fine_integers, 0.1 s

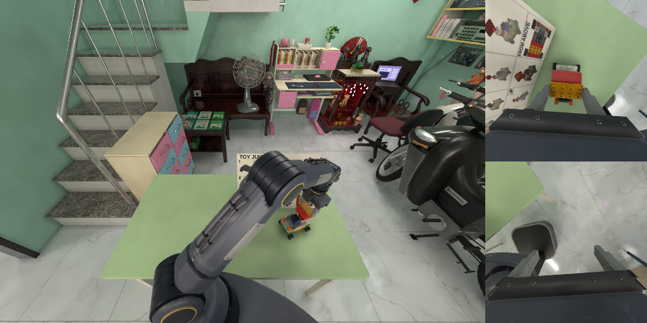R 221 -441 1014, 0 1 -100, -10 -99 -1, 110. L 516 -72 884, 0 1 -100, -70 -71 0, 63. Base. Camera 48 32 1505, 67 30 -68, 40 -91 0
22085,-44130,101398,-31309,1643,-54,11000,51592,-7162,88412,-29037,11896,74,6288,0,0,0

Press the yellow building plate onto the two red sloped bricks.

22098,-44135,101390,-31323,1644,-62,11000,51643,-7147,88231,-29036,11893,81,5157,-1,0,-3
